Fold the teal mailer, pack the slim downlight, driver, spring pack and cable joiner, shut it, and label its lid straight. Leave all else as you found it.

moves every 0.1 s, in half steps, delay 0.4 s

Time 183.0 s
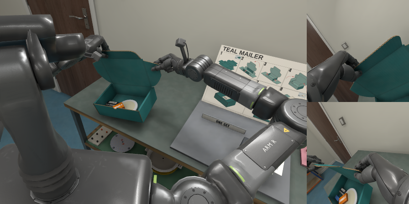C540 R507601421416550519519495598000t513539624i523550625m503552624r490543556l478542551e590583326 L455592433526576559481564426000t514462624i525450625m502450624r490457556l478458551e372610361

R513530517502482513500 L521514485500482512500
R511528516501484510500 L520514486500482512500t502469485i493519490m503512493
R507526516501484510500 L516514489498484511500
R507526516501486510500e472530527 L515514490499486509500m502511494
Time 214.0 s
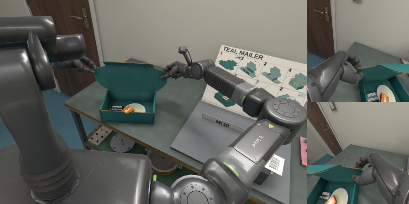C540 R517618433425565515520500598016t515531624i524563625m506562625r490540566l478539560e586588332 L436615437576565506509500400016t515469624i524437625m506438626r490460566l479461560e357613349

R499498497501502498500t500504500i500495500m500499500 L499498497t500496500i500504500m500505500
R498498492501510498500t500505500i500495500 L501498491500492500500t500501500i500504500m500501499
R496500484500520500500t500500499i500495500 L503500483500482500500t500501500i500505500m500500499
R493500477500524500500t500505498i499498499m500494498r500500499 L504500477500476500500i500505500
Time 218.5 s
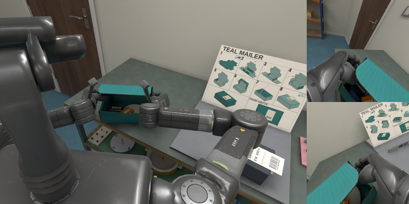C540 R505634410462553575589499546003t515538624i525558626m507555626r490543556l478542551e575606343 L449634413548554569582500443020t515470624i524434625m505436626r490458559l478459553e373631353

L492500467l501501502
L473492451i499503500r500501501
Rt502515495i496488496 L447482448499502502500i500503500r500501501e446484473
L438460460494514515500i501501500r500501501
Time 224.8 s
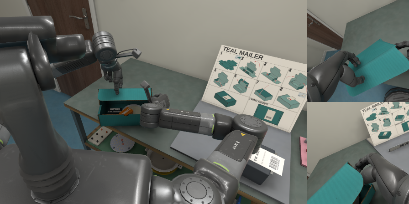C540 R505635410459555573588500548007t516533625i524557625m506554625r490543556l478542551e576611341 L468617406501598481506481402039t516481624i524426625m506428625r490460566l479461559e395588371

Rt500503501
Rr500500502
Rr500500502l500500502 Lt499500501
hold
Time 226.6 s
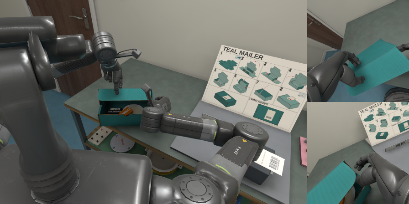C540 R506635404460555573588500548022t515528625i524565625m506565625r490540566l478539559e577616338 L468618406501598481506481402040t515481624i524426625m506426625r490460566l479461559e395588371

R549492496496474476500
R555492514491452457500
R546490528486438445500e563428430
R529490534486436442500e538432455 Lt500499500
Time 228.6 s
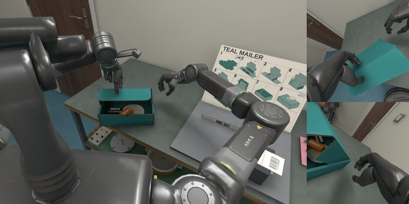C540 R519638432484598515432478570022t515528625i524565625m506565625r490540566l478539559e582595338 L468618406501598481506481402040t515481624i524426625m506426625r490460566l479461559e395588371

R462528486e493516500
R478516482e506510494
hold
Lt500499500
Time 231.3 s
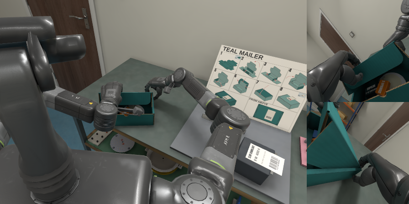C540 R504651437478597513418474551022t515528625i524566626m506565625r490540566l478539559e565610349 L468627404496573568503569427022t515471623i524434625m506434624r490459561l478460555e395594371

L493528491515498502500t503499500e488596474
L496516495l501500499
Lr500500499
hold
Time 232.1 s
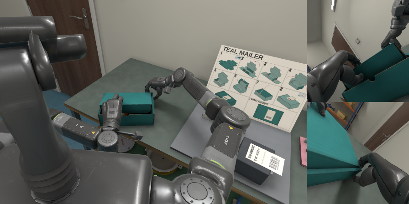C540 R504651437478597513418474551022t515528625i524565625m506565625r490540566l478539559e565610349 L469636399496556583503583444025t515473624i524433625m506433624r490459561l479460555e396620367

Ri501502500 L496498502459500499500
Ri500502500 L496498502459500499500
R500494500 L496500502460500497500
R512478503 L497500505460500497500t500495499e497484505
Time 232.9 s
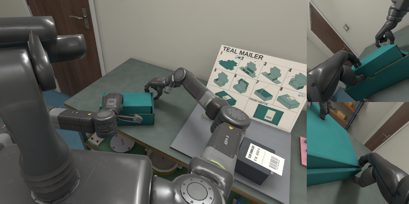C540 R504651437478597513418474551028t515525625i524569625m506568625r490540566l478539559e565610349 L469637399498584554504554416030t515476624i524432625m506431624r490459560l479460555e394623365

R570430442483556485500 L499514502462500498500e504498500
R571434424481568484500 L498516503462500498500m500501500e504498500
R570438418480574483500 L498522503462500498500e503496502
R572448419475574487500 L498522503475500499500t500501500e499496502
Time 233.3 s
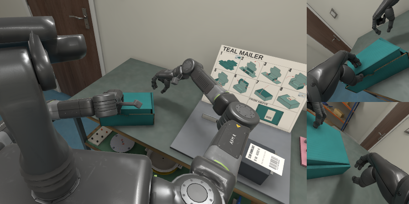C540 R515639438481597514422476557028t515525625i524569625m506568625r490540566l478539559e569604348 L469638399499596528505528404027t515474623i524432625m507432624r490459560l479460555e394621366

R573458418473576491500 L499516502
R579472414471576494500 L498512499i500501500
R580486413472574497500 Lt500501500
R583494412471574501500 L498504496
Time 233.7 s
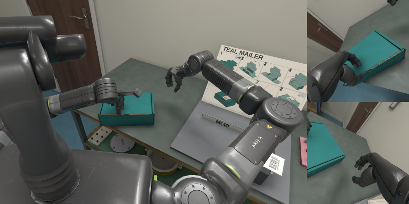C540 R530626423497600506455493589028t515525625i524568625m506568625r490540566l478539559e584589334 L469642399500600502505502400025t515472624i524432625m506433624r490459560l479460555e395620367

R585496409471574506500 L498494496e497484505
R586494407472574509500 L498476496i500500501
R586492407472574509500e526498441 L494458499500504500500e501482505
R585492404473574514500e525502435 L479444508507518497500i500498500m500499500r500500502l500500502e468474499
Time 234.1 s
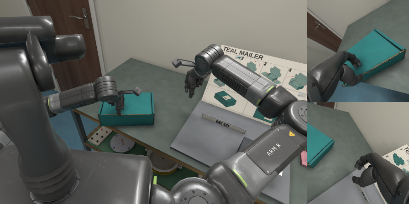C540 R547622405498599489505511599028t515525625i524568625m506568625r490540566l478539559e591582324 L469642399501600501505501400026t515474624i524433625m506433624r490459560l479460555e395619367

R585494404475574518500 L458444519510536494500t500501501m500498501
R585494404479572520500 L437460532513554489500l500500503
R585494404480572521500 L425482536516566489500r500500502
R586494402484572523500 L417496541519572488500
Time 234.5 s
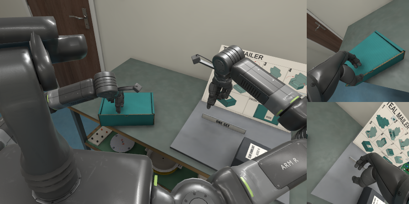C540 R564621386482595476552530580028t515525625i524568625m506568625r490540566l478539559e598582311 L469637399500600500502500400026t515474624i524433626m506433624r490459560l479460555e395616368

R586496402489572526500 L419498542519574488500r500500502l500501501
R584500406491568527500 L422496542519572488500r500500502
R578504412494564526500 L425496539517566487500t501501500l500501501
R577510418497562524500 L427498540517564487500l500500501
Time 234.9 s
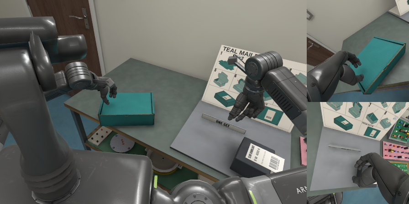C540 R581620367457588480578548540028t515525625i524568625m506568625r490540566l478539559e603586295 L456631406508599508464511407029t514475625i524431625m507431625r490459563l479460558e375614361

R576516420503562523500 L427498540517562487500r500501501
R576520420506562522500 L438496533516552489500
R579522414507566523500 L466496517510532494500
R574534423507562520500e474506415 Le508502507
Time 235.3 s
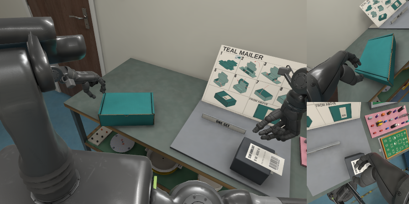C540 R597620349436577502577564499028t515525625i524568625m506568625r490540566l478539559e604594277 L441630414522597513427525437030t515475625i524431625m507431625r490459565l478461559e357615348

R551562446505542515500e477492430
R523578474503522507500e482494452
R501574494e489506475
R495554501
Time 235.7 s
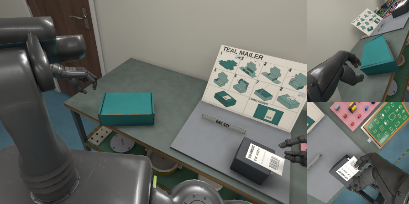C540 R613624334433565535558576471028t515525625i524568625m506568625r490540566l478539559e601601259 L432630420532594513413534463030t515476625i524431625m507431625r490460566l478461559e355617346

R496528502
hold
hold
hold
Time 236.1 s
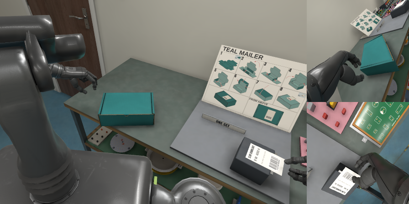C540 R618639329436561546550579464028t515525625i524568625m506568625r490540566l478539559e597600248 L432630420531594513413534464030t515476625i524431625m506431625r490460566l478461559e355617346

hold
hold
R497496501
hold
R497496501
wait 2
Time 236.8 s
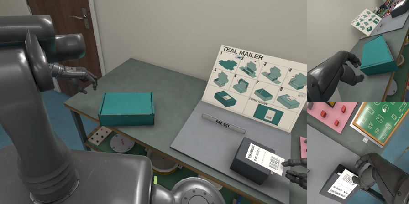C540 R618641330436561546550579464028t515525625i524568625m506568625r490540566l478539559e597600248 L432630420531594513413534464030t515476625i524431625m507431625r490460566l478461559e356617346

R492496505t500506500i500496500m500496500 Lt500494500i500504500m500504500
R485496510m500495500 Li500510500m500505500
R481496512t500506500i500496500m500495500 Lt500494500i500505500m500505500
R481498512t500506500i500496500m500495500 Lt500494500i500505500m500505500
R483496513t500505500i500496500m500495500 Li500503500m500505500
R484496511t500505500i500496500m500495500 Lt500496499i499503500m500501500
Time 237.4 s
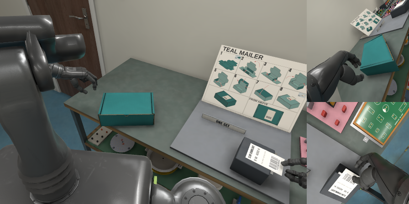C540 R617641330436561546550579464023t515528625i524567625m506566625r490540566l478539559e597600248 L432630420531594513413534464026t515473625i524433625m506433625r490460566l478461559e356617346

Rt500505500i500495500m500495500 Lt500492498i499506499m500504499r500499498l501500499
Rt500505500i500496500m500495500 Lt500499500i500501500m500501500r499500500l501500500
R497498501t500506500i500495500m500495500 Li500499500
Ri500495500m500495500 Lr500500501
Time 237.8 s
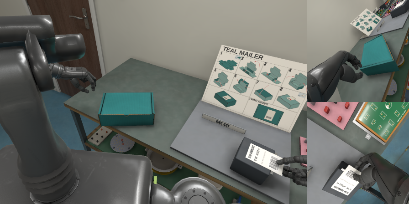C540 R614641333436561546550579464011t515535625i524562625m506560625r490540566l478539559e597600249 L432630420531594513413534464012t515467625i524440626m506439625r490460566l478461559e356617346

Rt500501499i500495500m500499499
Rt501505498i499499499m500498498
Rt501511496i498497498m499496497r500500498l501500499
Rt502517494i498496498m499494497r500500497l501500497
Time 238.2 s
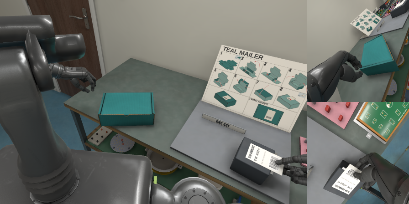C540 R613641334436561546550579464001t515539625i524557625m507555626r490540566l478539559e597600249 L432630420531594513413534464009t515464624i523441625m506441625r490460566l479461559e356617346

Ri499495498m499493497
Rr500500497l501500497
Rr500500497l501500498
R498494499498500499500l501500498
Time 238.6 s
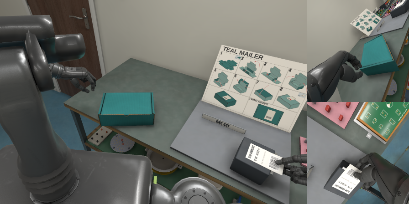C540 R613641334436561546550579464000t515540625i523555625m506554625r490540565l479539559e598600249 L432630420531594513413534464010t515465625i523441625m506441625r490460566l479461559e356617346

R498484499497500498500r500500497l500500498
R496470500496500495500l500500498
R493454503495500492500
R490442506495500492500t501513495r500501497l500501498
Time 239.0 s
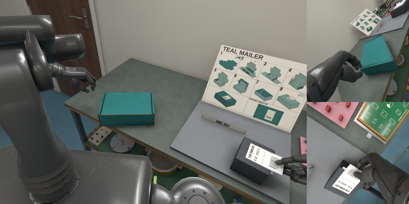C540 R613641334436561546550579465000t515541624i523554625m506554625r490540562l480539555e598600249 L432630420531594513413534464010t515465625i523441625m506441625r490460566l479461559e355617346

R487438506495500492500e509498524
R482436510493500491500e510494527
R480436514493500491500e510480527
R468448523497480493500i499495498r499501499l500501499e511470532
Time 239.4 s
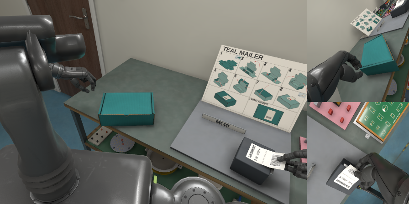C540 R612634334438565544553576462000t515543624i523554625m506553625r490540559l479539553e598599251 L432630420531594513413534464010t515465625i523441625m506441625r490460566l479461559e355617346

R447472538499444497500
R430490551500414500500
R423496559500404500500r500502499l500501500
R418496558500404500500
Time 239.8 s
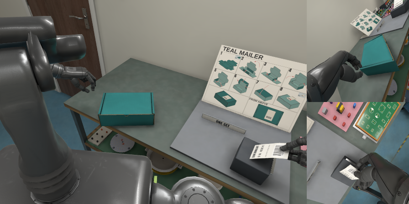C540 R609622336442570541557571460000t515543624i523554625m506553625r490541557l479540552e600597255 L432630420531594513413534464010t515465625i523441625m506441625r490460566l479461559e355617346

R417494557500404500500
R416494555500406500500
R417494553502406501500
R415494552502406501500
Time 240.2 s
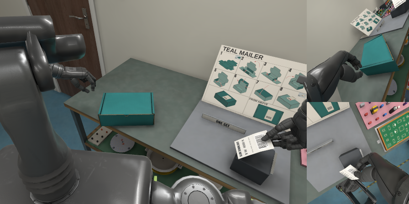C540 R595620345429571502571571497000t515543624i523554625m506553625r490543556l478542551e603593268 L432630420531594513413534464010t515465625i523441625m506441625r490460566l479461559e355617346

R414494551502406501500e482488608
R409496551501404498500e475484604
R408494548503404499500e467480606
R410494546502406501500e461468596 Le498498499
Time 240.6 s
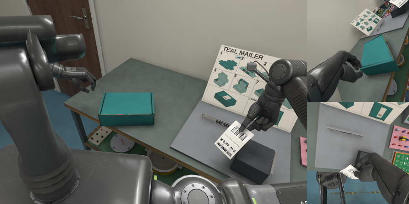C540 R579619355443570458557571542000t515543624i523554625m506553625r490543556l478542551e604592288 L432630420531594513413534464010t515465625i523441625m506441625r490460566l479461559e355617346

R411494544500406500500t500513495e454448589
R409494543500406500500e445438584 L499494497501500498500
R411496540500406500500e440446581
R411496540502404501500e438466577
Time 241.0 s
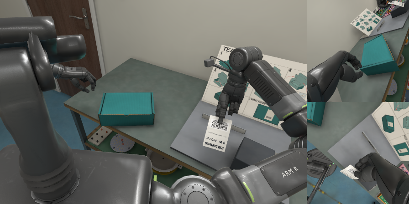C540 R563619364482571432518571568000t515543624i523554625m506553625r490543556l478542551e599589309 L432630420531594513413534464010t515465625i523441625m506441625r490460566l479461559e355617346

R415500538502406501500e435480573
R413498536502406501500 L500496500
R414500535500406500500
R418502532500406500500
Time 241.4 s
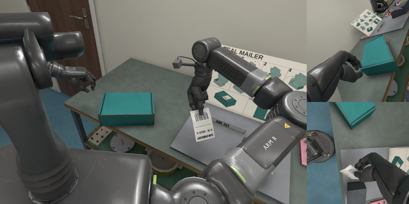C540 R546618374529570435472571565000t515543624i523554625m506553625r490543556l478542551e588578327 L432630420532594513413534464010t515465625i523441625m506441625r490460566l479461559e355616346

R418500535499404502500
R422500533499406502500e438496542
R422500533502404501500e442494535
R425500532502404501500e448498529
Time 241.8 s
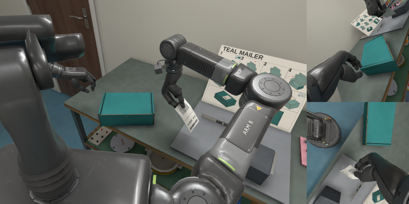C540 R530618383563570466438571533000t515543624i523554625m506553625r490543556l478542551e575575341 L432630420532594513413534464010t515465625i523441625m506441625r490460566l479461559e355617346

R427500533500404500500e449504528
R430500535500406500500e453506523
R430502535499406502500e458506519
R432502536499404502500
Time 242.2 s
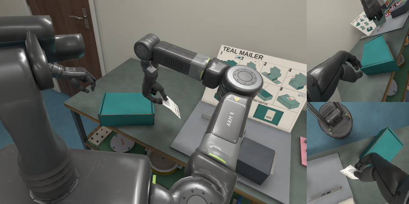C540 R514619392570570513431571487000t515543624i523554624m506553625r490543556l478542551e562575350 L432630420532594513413534464010t515465625i523441625m506441625r490460566l479461559e355617346

R434500537500404500500
R434500540502404501500
R436500541502404501500t499513495
R450500533500422500500e473508510
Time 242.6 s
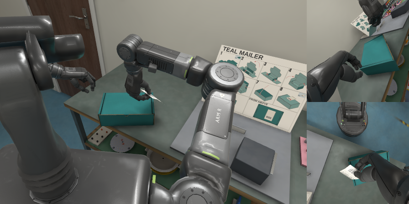C540 R498619401547571553453571447000t515543624i523554624m506553625r490543556l478542551e552576355 L432630420532594513413534464010t515465625i523441625m506441625r490460566l479461559e355617346

R475498515500460500500e484496504
Re495498501
hold
R504498498
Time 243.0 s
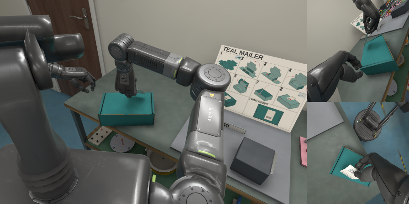C540 R482620410504571571496571429000t514543624i523554624m506553625r490543556l478542551e545578358 L432630420532594513413534464010t515465625i523441625m506441625r490460566l479461559e355617346

L501496498
hold
R502498497
R505498496 L504496498
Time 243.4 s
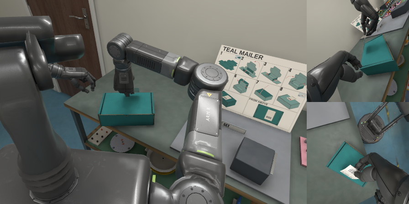C540 R480620411497571570503571429000t514543624i523554624m506553625r490543556l478542551e543578359 L432630420532594513413534464010t515465625i523441625m506441625r490460566l479461559e355617346

hold
hold
hold
R504510500500496496500 L536498503501502498500t500502500i500498500m500498500
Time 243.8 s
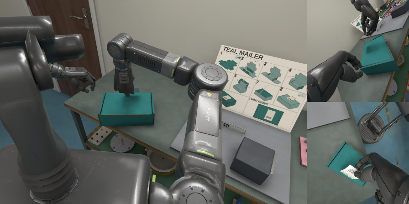C540 R480620411497571571503571429000t514543624i523554624m506553625r490543556l478542551e543578359 L432630420532594513413534464010t515465625i523441625m506441625r490460566l479461559e355617346

R505522503501492494500 L571498510502504497500
R505528503 L591500512502504497500
R504528498 L592500513502504497500
R502526489 L591500512502504497500e554502539
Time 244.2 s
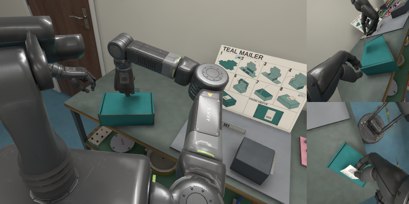C540 R481620411497571571503571429000t514543624i523554624m506553625r490543556l478542551e544578359 L432630420532594513413535464010t515465625i523441625m506441625r490460566l479461559e355617346

R501522482 L590498514502504497500
R502524478 L588498513502504497500
R503526476503498499500 L591498512501504494500
R503528479 L588500513503504495500
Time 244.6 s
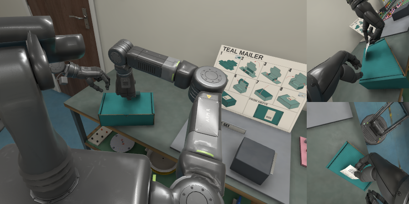C540 R481626412497571571507571430000t514543624i523554624m506553625r490543556l478542551e544581359 L450630423535593513413537467014t515467625i523439625m507439625r490460566l479461559e364619353

R504528481503500499500 L586504512503504495500
R502528485502500501500 L575518507
R501524487502500501500e505508499 L555536502501502498500
L530544497
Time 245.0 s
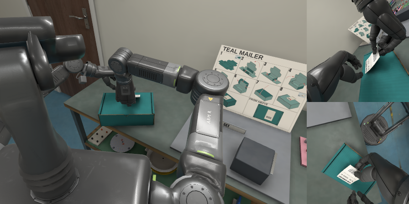C540 R481631408496570572508572431000t514543624i523554624m506553625r490543556l478542551e546584359 L468631426538592513414540470014t515467625i523439625m507439625r490460566l479461559e376619361

R500502496 L510540494501500498500
L497532493
L491522495
L492516498t499502500
